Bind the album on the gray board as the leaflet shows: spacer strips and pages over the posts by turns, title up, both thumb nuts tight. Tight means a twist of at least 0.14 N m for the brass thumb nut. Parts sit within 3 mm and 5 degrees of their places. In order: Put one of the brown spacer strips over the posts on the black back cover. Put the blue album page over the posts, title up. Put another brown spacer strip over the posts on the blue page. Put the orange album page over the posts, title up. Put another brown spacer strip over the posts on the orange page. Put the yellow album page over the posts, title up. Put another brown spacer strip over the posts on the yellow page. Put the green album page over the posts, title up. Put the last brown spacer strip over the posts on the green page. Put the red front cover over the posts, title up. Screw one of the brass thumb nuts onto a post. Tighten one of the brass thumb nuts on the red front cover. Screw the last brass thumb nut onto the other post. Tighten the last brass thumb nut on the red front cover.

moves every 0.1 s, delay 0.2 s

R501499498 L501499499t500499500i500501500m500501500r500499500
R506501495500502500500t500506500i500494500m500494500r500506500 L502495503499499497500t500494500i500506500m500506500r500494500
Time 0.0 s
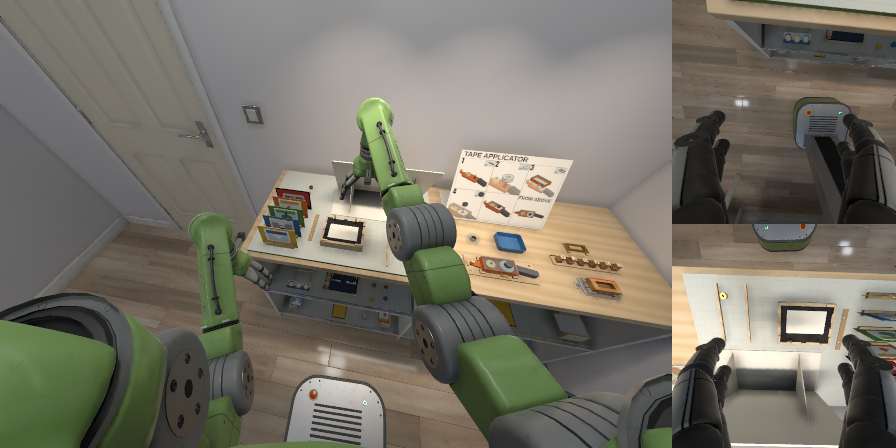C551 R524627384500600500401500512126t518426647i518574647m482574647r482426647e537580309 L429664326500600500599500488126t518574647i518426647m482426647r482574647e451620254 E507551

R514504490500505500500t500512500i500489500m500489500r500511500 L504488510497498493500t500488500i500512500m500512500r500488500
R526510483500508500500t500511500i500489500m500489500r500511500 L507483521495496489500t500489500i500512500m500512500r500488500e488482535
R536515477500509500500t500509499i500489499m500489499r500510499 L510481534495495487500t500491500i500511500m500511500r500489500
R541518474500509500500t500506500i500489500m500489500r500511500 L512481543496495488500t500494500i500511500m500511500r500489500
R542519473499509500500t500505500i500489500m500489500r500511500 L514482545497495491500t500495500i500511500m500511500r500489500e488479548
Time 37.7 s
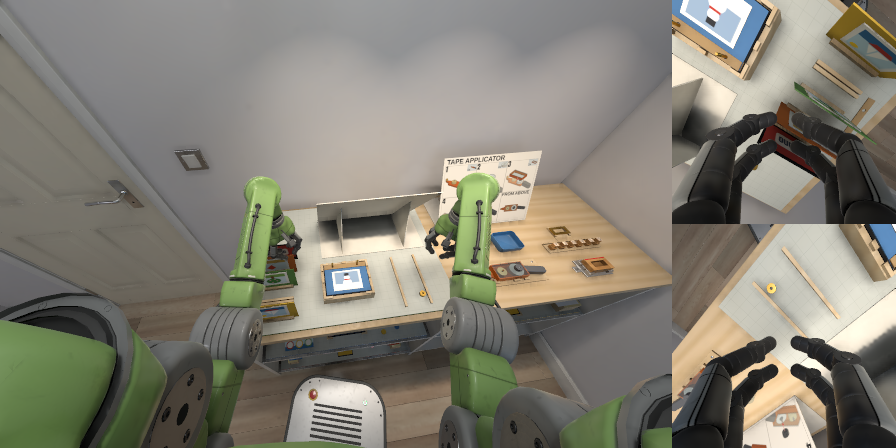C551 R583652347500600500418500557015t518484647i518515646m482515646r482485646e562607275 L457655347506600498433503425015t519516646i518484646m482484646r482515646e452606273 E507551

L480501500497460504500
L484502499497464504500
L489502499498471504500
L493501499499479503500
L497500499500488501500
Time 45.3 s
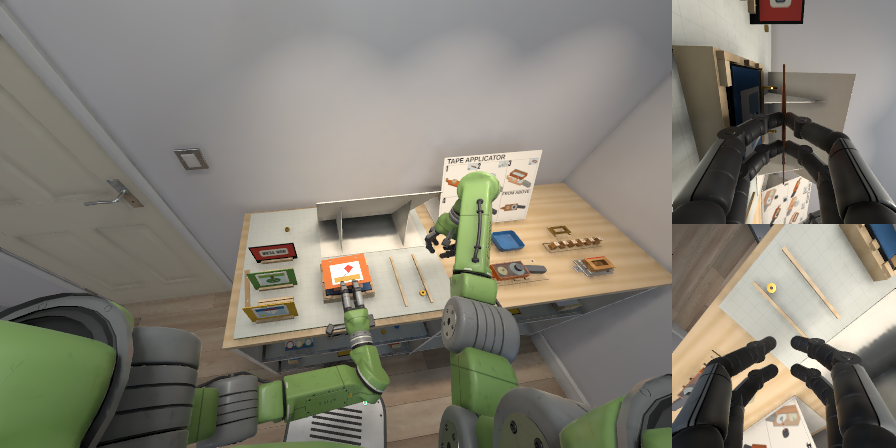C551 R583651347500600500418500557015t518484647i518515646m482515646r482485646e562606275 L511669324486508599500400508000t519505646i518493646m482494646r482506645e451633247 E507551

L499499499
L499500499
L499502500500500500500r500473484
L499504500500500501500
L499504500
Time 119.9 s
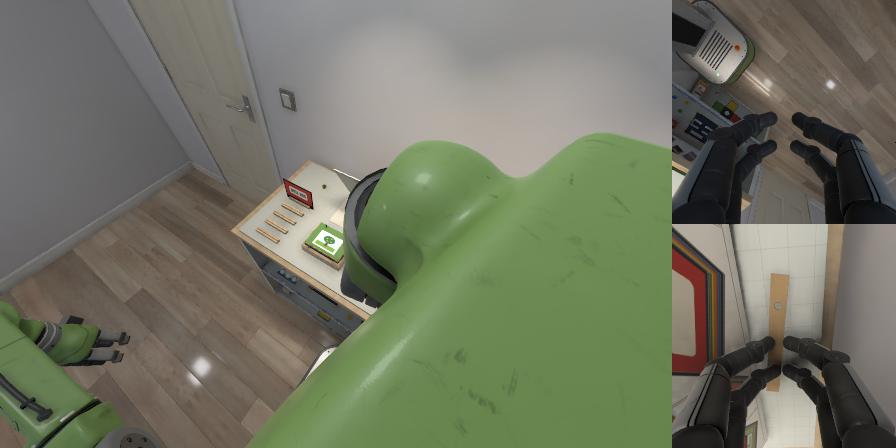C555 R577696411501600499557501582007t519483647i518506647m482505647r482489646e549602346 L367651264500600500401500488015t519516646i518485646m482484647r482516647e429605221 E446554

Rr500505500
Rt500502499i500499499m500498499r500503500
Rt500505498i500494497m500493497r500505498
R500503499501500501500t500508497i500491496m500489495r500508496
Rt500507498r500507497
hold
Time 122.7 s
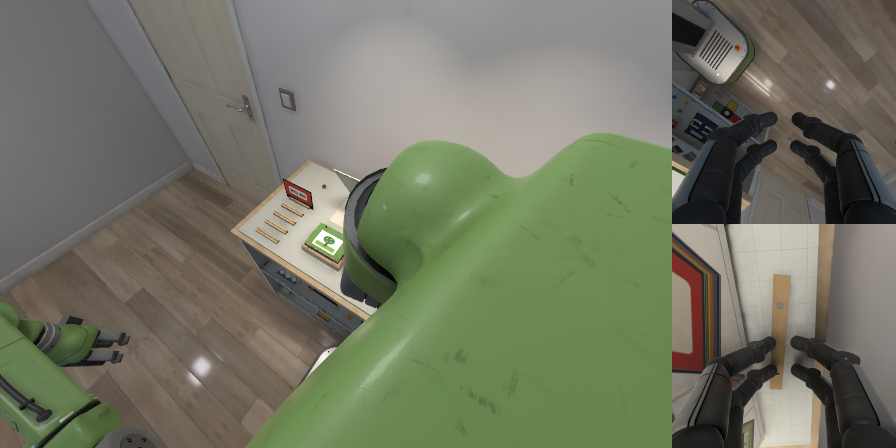C555 R577694410501600501557499582015t519484647i518515647m482516647r482483647e547607342 L367651264500600500401500488015t519516646i518485646m482484647r482516647e428605220 E446554

R499494496
hold
hold
hold
R496502501500504501500
R492505504500508501500
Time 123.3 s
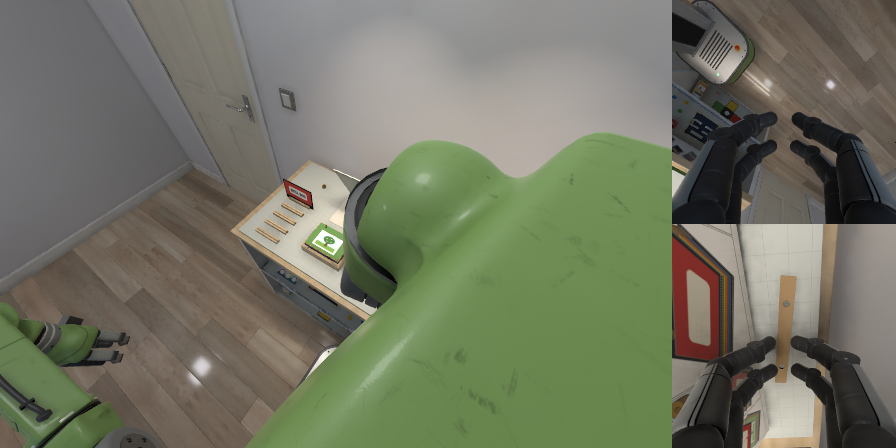C555 R576692410501600500557500582015t519484647i518515647m482516647r482484647e547607341 L367651264500600500401500488015t519516646i518485646m482484647r482516647e428605220 E446554

R493507504500507500500
R496508502501504500500
R498508500501502500500
R500506498e503487507
hold
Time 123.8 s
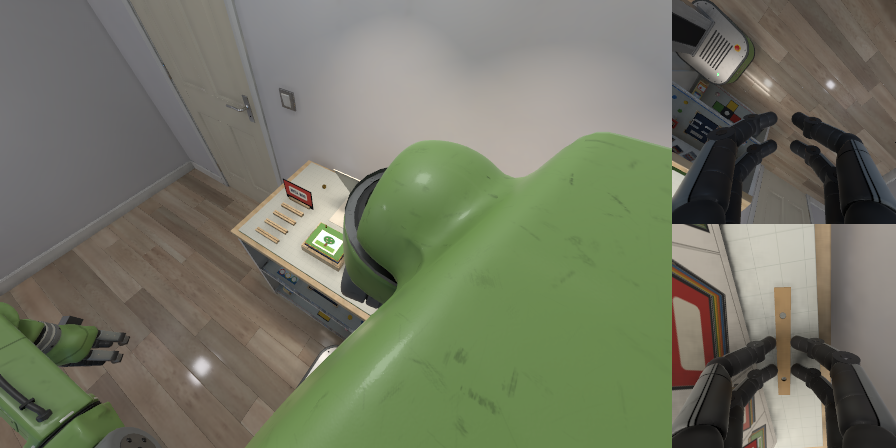C555 R574696411500600500565501576015t519484647i518515647m482516647r482484647e547602346 L367651264500600500401500488015t519516646i518485646m482484647r482516647e428605220 E446554

R500501497
R500501497
Rt500503500i500497500m500498500r500503500
Rt500505500i500495500m500495500r500505500
hold
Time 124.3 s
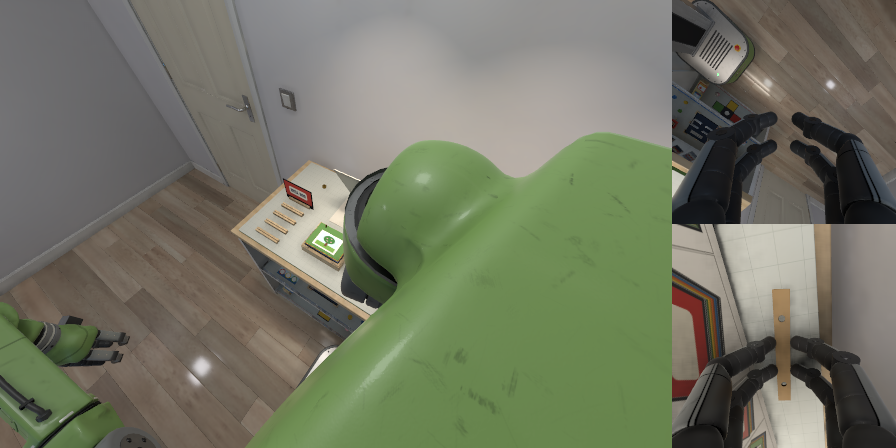C555 R574696412500600500565500576015t519484647i518515647m482515647r482485647e548600348 L367651264500600500401500488015t519516646i518485646m482484647r482516647e428605220 E446554

Rt500506500i500495500m500495500r500505500
Rt500507499i500501500m500500499r500500499
Rt500504498i500495498m500495498r500506498
Rt500508497i500489496m500489496r500511496
Rt500507497
hold
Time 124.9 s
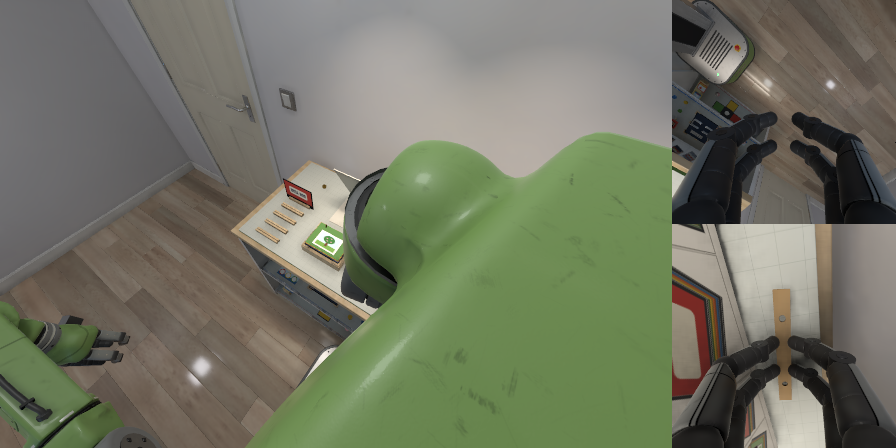C555 R574696412500600500565500576006t519489647i518511646m482511646r482488646e548600348 L367651264500600500401500488015t519516646i518485646m482484647r482516647e429605221 E446554

hold
R500497498e498508496
R499491499e496516493
R498480500499500500500
R494472498498499499500
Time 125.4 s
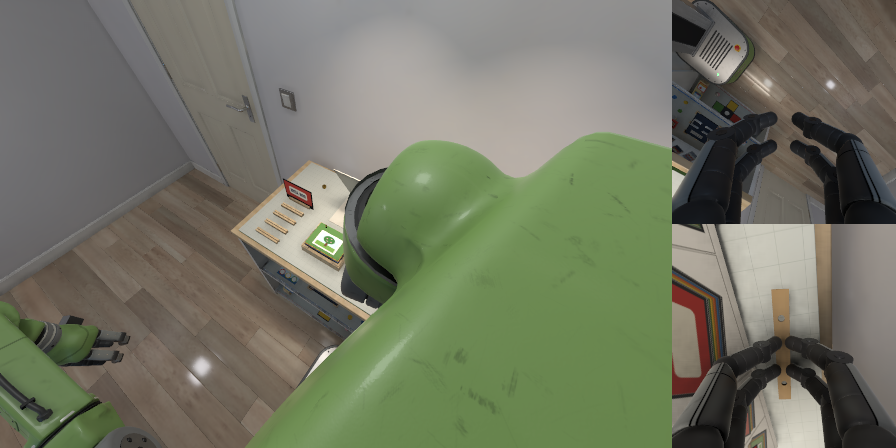C555 R574695412500600500565500576002t519491646i518509646m482509647r482488647e547603346 L367652264500600500401500488015t519516646i518485646m482484647r482516647e428605220 E446554

R488460497499498497500
R482450495501497496500
R478445493503497496500
R476446491504497496500
R476448490505498496500
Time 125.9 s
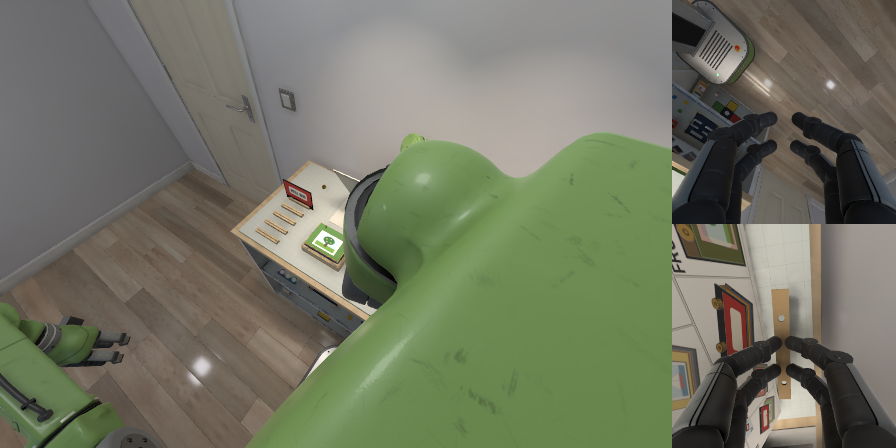C555 R567674411505600501562496578002t519491646i518509646m482509647r482488647e539612337 L367652264500600500401500488015t519516646i518485646m482484647r482516647e428606220 E446554

R475448490506498496500
R473449489506498497500
R471451488506498497500
R470452486507498496500
R468453484507498496500
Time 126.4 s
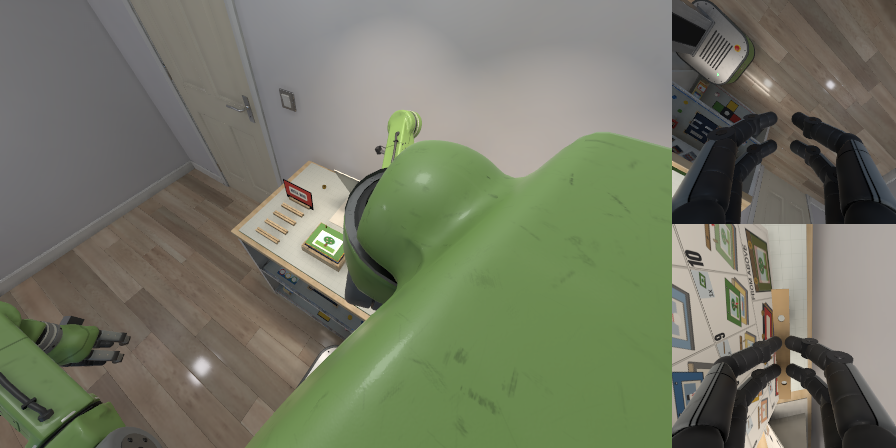C555 R553648407512598514558481579002t519491646i518509646m482509647r482488647e530612327 L367652264500600500401500488015t519516646i518485646m482484647r482516647e428606220 E446554

R466455482507498496500
R464458480508498496500
R462463477507498497500
R459469474506498497500
R456481471
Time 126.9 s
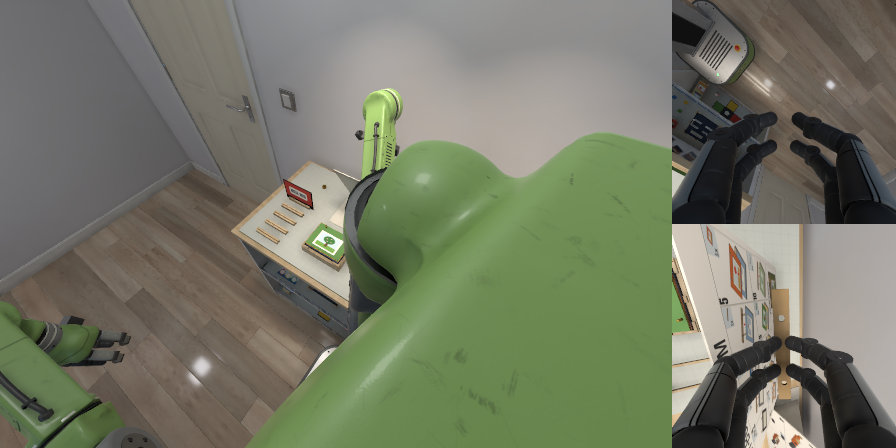C555 R535625398519594529553465577002t519491646i518509646m482509647r482488647e521610315 L367652264500600500401500488015t519516646i518485646m482484647r482516647e429606220 E446554

R455494468
R458511468497500502500e489502475
R463525470493500503500e493507479
R469538475490501505500e496507485
R474545479488501506500e499507489
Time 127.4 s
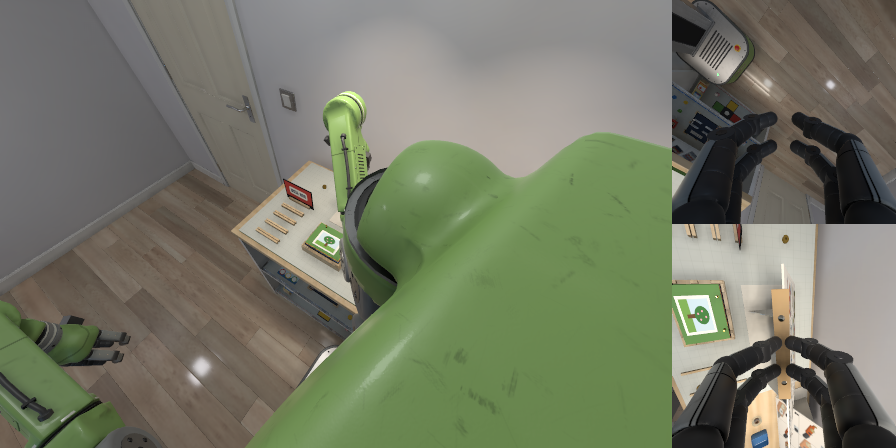C555 R514625383519594529552465578002t519491646i518509646m482509647r482488647e515610302 L367651264500600500401500488015t519516646i518485646m482484647r482516647e429605221 E446554

R480551483487501507500
R484552486487500507500
R488554489488500507500
R490554492490500507500
R493551494493500507500
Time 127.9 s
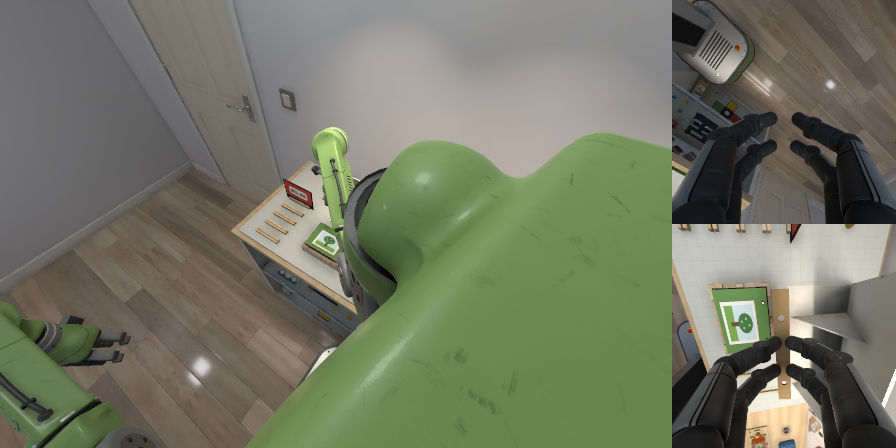C555 R502652374509599507555489582002t519491646i518509646m482509647r482488647e514615298 L367651264500600500401500488015t519516646i518485646m482484647r482516647e429605220 E446554

R496547496495500506500
R498538498498499505500
R500528498500499503500
R501514499501500502500
hold
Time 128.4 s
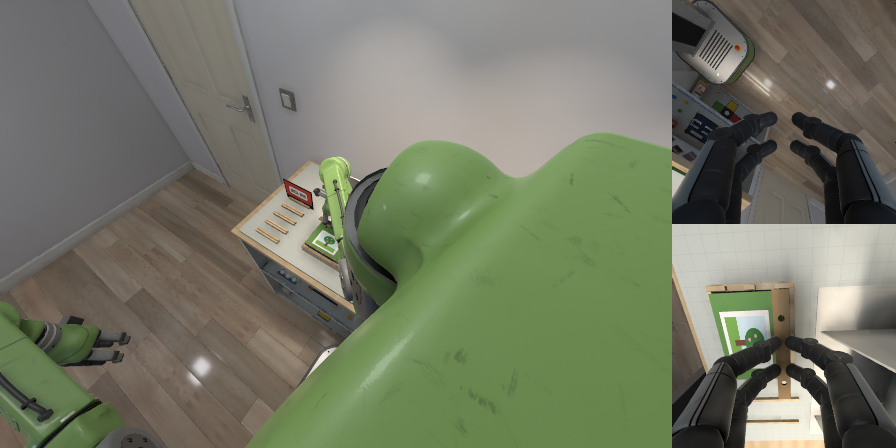C555 R500675372500600498555501583002t519491646i518509646m482509647r482488647e515624298 L367651264500600500401500488015t519516646i518485646m482484647r482516647e429605220 E446554

R500499499
hold
hold
R500502498500499500500
R500504497500499499500
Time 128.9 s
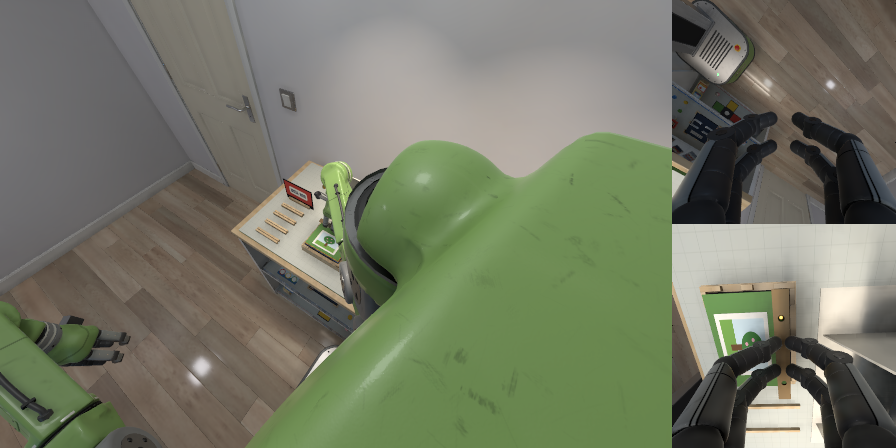C555 R500676372499600499556501583002t519491646i518509646m482509647r482488647e515624298 L367651264500600500401500488015t519516646i518485646m482484647r482516647e429605220 E446554

R501505498
R501504499
R501504499
R500505499
R500506499
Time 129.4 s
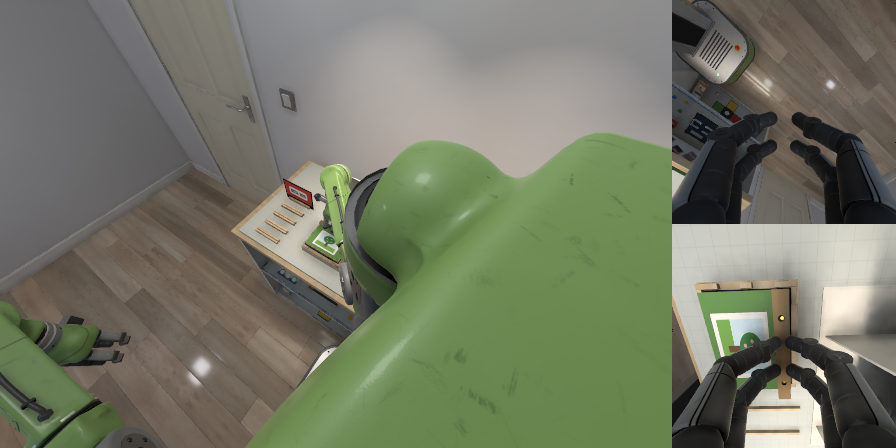C555 R500679372500600499555501584002t519491646i518509646m482509647r482488647e515625297 L367651264500600500401500488015t519516646i518485646m482484647r482516647e429605220 E446554

R501505499
R501505499
R500504499
R500502498
hold
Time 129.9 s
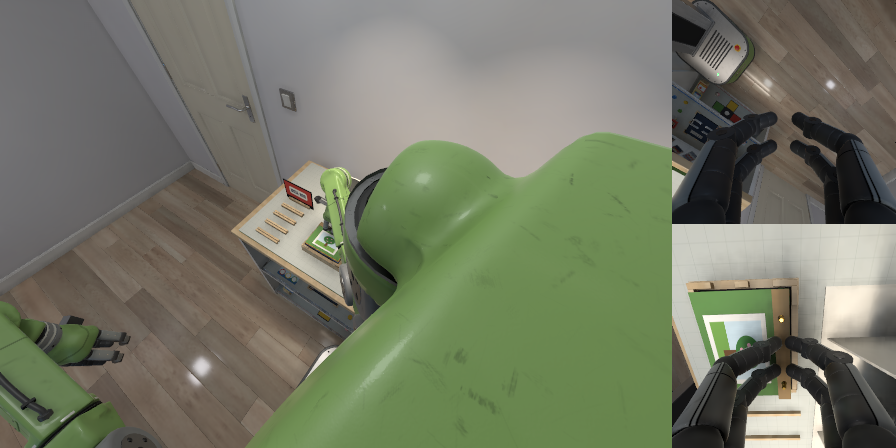C555 R500682372500600499555501584002t519491646i518509646m482509647r482488647e515626297 L367651264500600500401500488015t519516646i518485646m482484647r482516647e429605220 E446554

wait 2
R500498498t500503498i500494497m500494497r500508497
Rt500499500i500500499m500500499r500502499
R500497499t500495500i500505500m500505500r500497499
R500492499t500494500i500506500m500506500r500496499
R499487501t500497500i500504500m500504500r500497500
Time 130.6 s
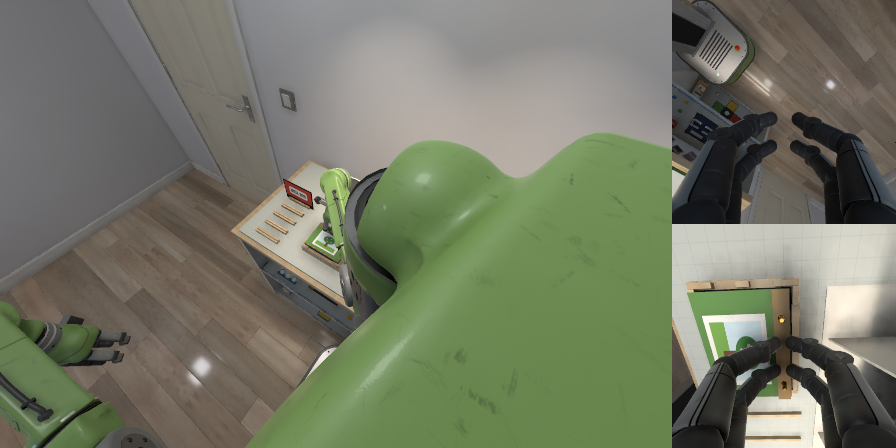C555 R500681371500600499555501584004t519490646i518510646m482510646r482489646e515626297 L367651264500600500401500488015t519516646i518485646m482484647r482516647e429605220 E446554

R491484510501500501500t500497500i500504500m500503500r500497500
R481482521503500502500
R472482530503500502500r500498500e489492530
R468482535503500502500e486491535 Le499500501
R467483537503500503500
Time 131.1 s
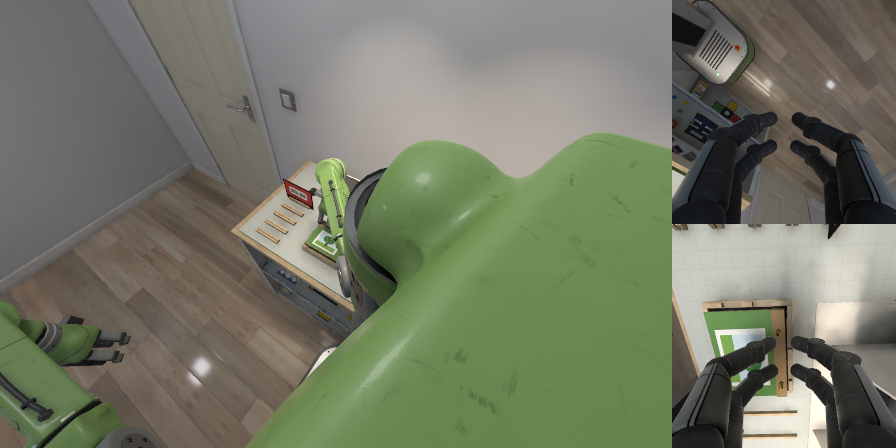C555 R492673380498600502555500584016t519484646i518516646m482515646r482484646e512622305 L367651264500600500401500488015t519516646i518485646m482484647r482516647e429605221 E446554

R467484537
R468486536502500502500
R468486536503500503500
R468487537504500503500
R468489538
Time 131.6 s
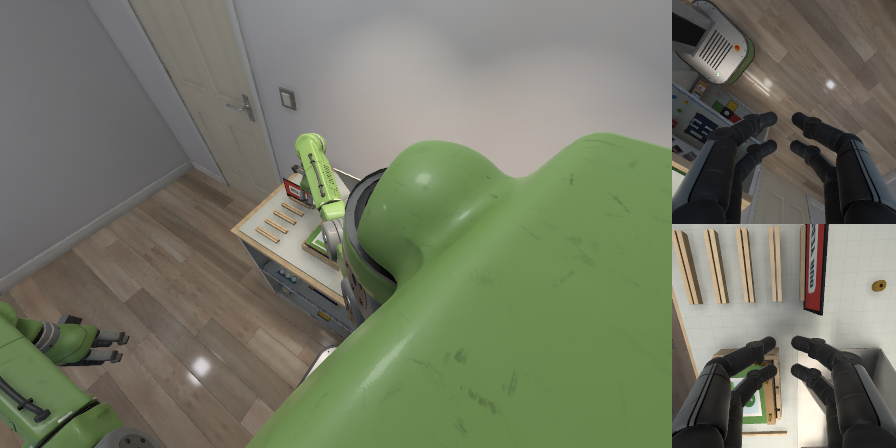C555 R475665399494600505555499583016t519484646i518516646m482516646r482484646e504613324 L368650264500600500401500488015t519516646i518485646m482484647r482516647e429605220 E446554

R469492536503500502500
R472494533503499503500
R478497526504499503500
R485499518504499503500
R492501508
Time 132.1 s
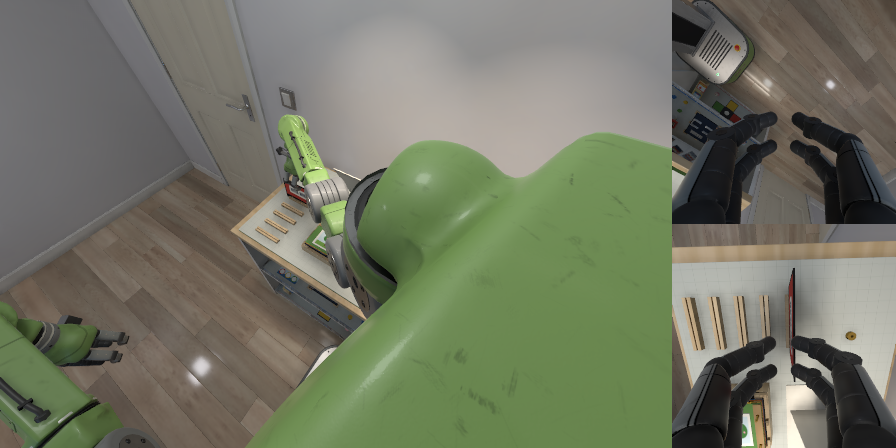C555 R459662418491599508554498584016t519484646i518516646m482516646r482484646e494600340 L368651264500600500401500488015t519516646i518485646m482484647r482516647e429605220 E446554

hold
hold
R501499498
R501500499
R503506500
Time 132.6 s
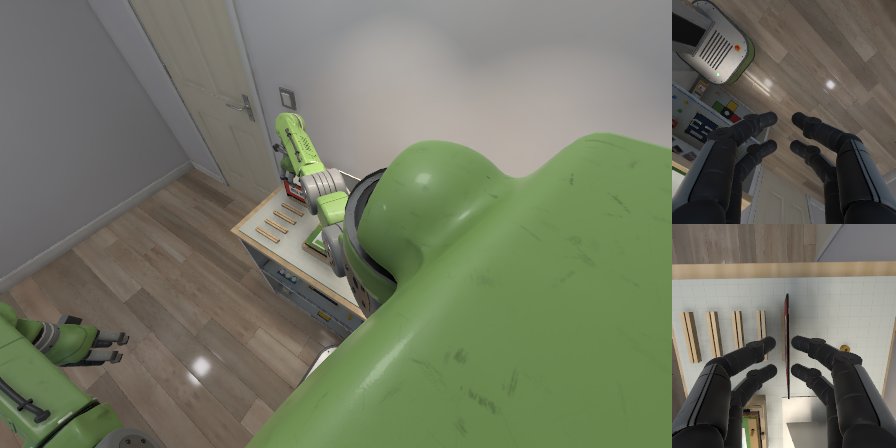C555 R457662420489599510554498584016t519484646i518516646m482516646r482484646e493599342 L368650264500600500401500488015t519516646i518485646m482484647r482516647e429605220 E446554

R505513501500501501500
R504517501
R503517500
R502513499
R501508498
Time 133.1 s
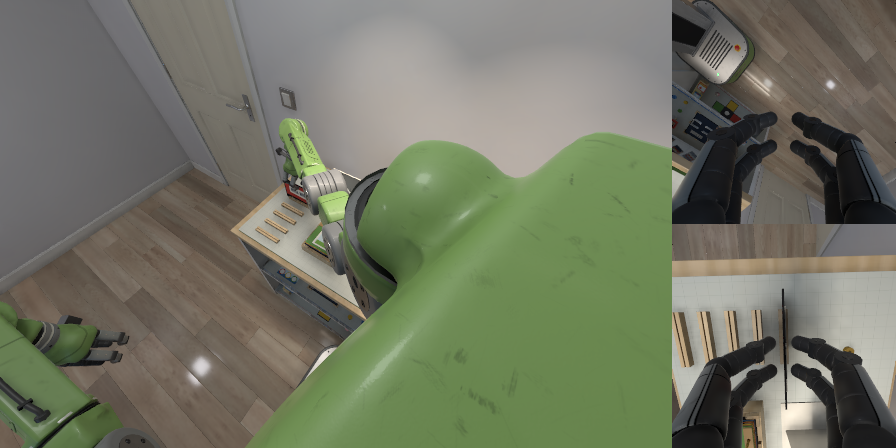C555 R458669421488599510555498584016t519484646i518516646m482516646r482484646e494600343 L368650264500600500401500488015t519516646i518485646m482484647r482516647e429604220 E446554

hold
hold
Rt500502500i500498500m500498500r500502500
Rt500504500i500496500m500496500r500504500
hold
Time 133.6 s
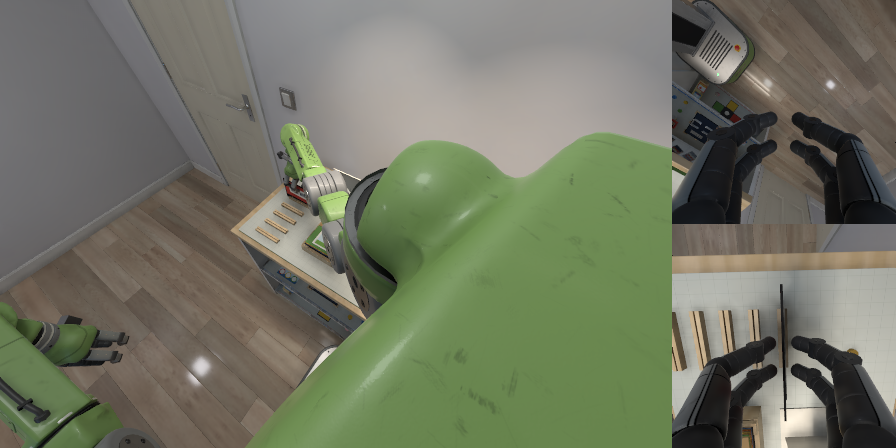C555 R459672421488599510555498584016t519484646i518516646m482515646r482484646e494601343 L368650264500600500401500488015t519516646i518485646m482484647r482516647e429604220 E446554

Rt500504500i500496500m500496500r500504500
R500499498t500504500i500496500m500496500r500504500
Rt500504500i500496500m500496500r500504500
Rt500504500i500496500m500496500r500504500
Rt500504500i500496500m500495500r500504500
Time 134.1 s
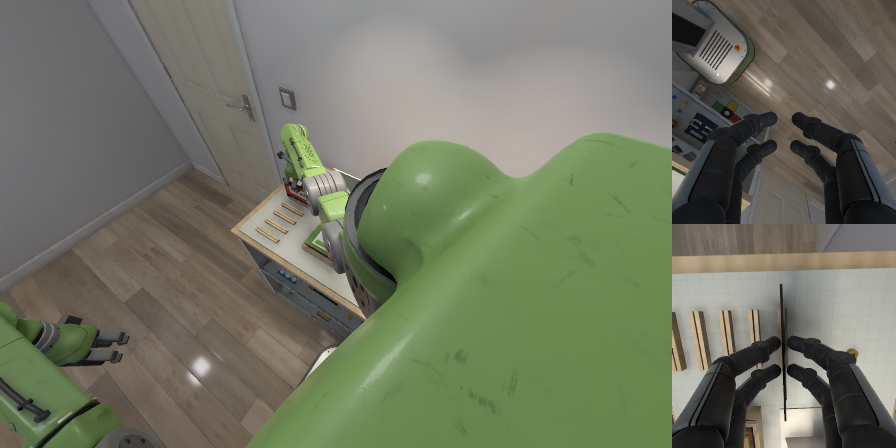C555 R458672421488599510555498584004t519491646i518510646m482510646r482490646e494601343 L368650264500600500401500488015t519516646i518485646m482484647r482516647e429604220 E446554

Rt500499500i500496500m500500499r500504500
Rt500503498i500495498m500494497r500505498
Rt500512494i500484492m500482491r500516492
Rt500520489i500474484m500472484r500526484
Rt500522488i500471481m500469481r500529481
Ri500472482
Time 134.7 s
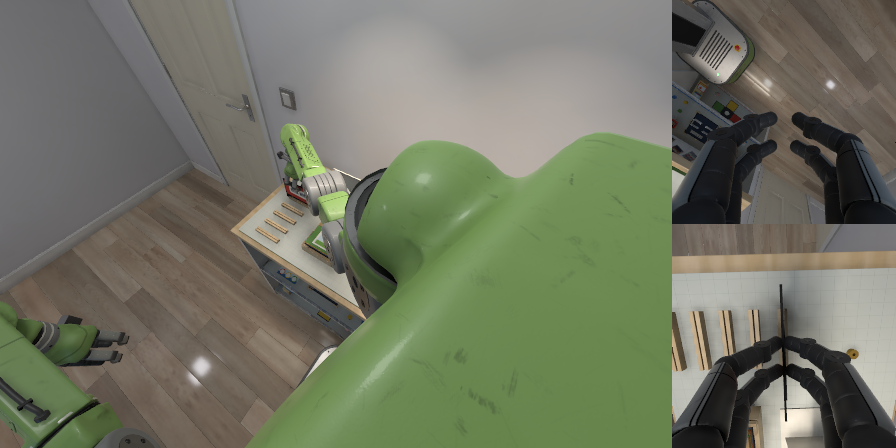C555 R458672421488599510555498584000t519493646i518507646m482508646r482493646e494601343 L368650264500600500401500488015t519516646i518485646m482484647r482516647e429604220 E446554

Rt500520489
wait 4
R501498497
hold
hold
R501498498
hold
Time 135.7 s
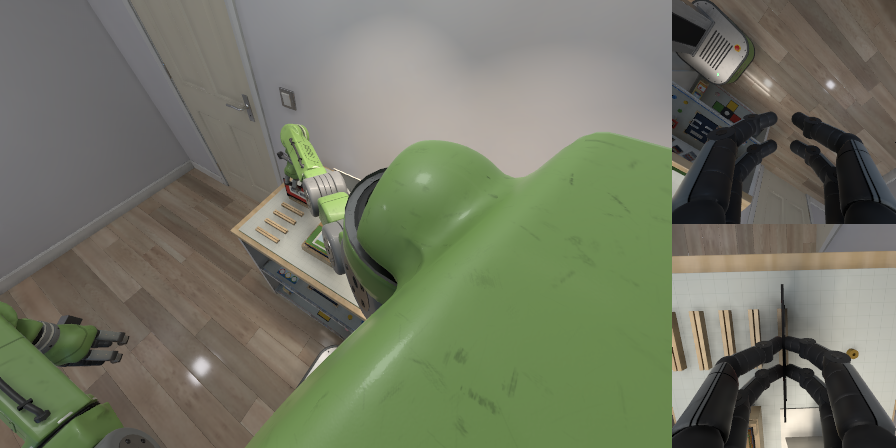C555 R459672421488599510555498584000t519494646i518506645m482507646r482493645e494601343 L368650264500600500401500488015t519516646i518485646m482484647r482516647e429604220 E446554

hold
R501494498
R501488498
R501480498
R500474497500499500500
R501474495498493496500
R501478493496486492500
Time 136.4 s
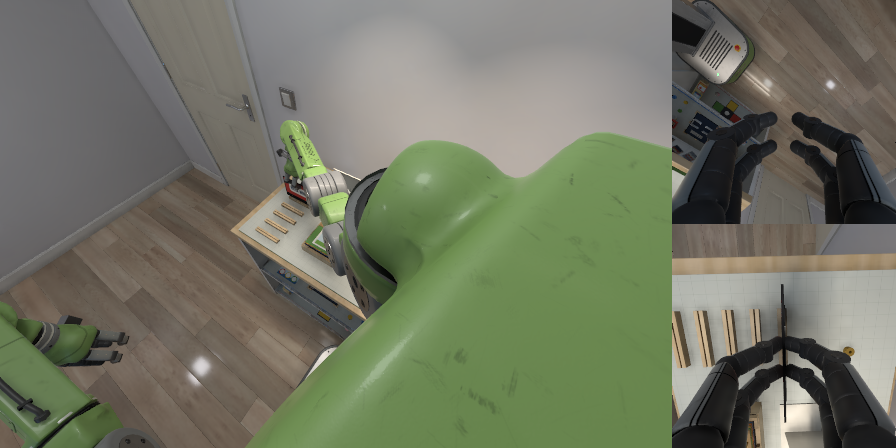C555 R459666421488599510555498584000t519494645i518506646m482507646r482493645e494600342 L368650264500600500401500488015t519516646i518485646m482484647r482516647e429604220 E446554

R501480491494480490500
R502481487494478488500
R503481485495477487500
R504483482495477486500
R504485480494477486500
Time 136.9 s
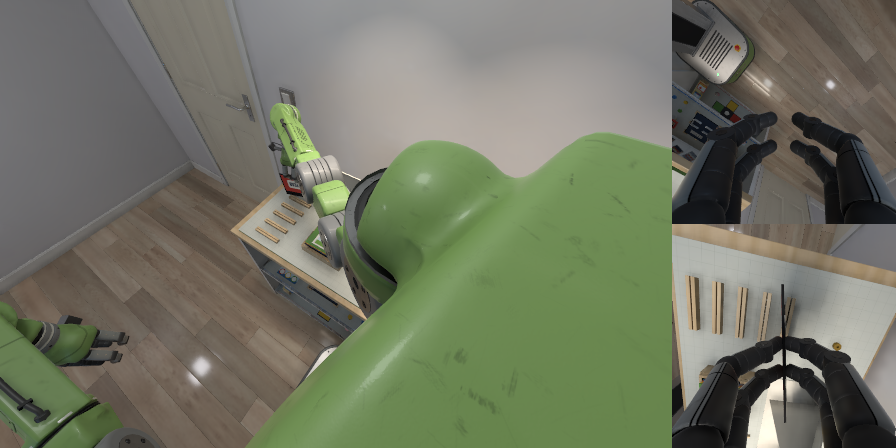C555 R460655417503600501527498596000t519494645i518506646m482507646r482493645e489590345 L368650264500600500401500488015t519516646i518485646m482484647r482516647e429604220 E446554

R505486478495478486500
R505489476495478485500
R505491475495478485500
R506493474495478484500
R506495473496479484500
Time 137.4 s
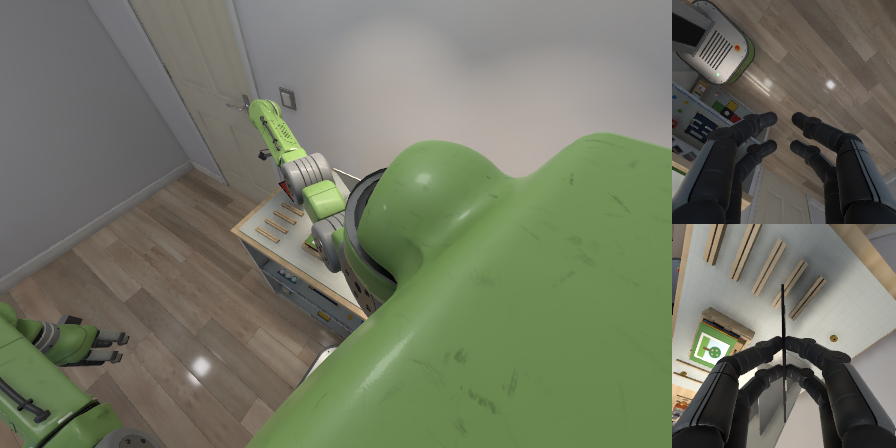C555 R463649407528596499486505599000t519494645i518506646m482507646r482493645e483589339 L368650264500600500401500488015t519516646i518485646m482484647r482516647e429604220 E446554

R507497471496479483500
R507498470496479483500
R508501470495480482500
R509503470495480482500
R510505469495481482500
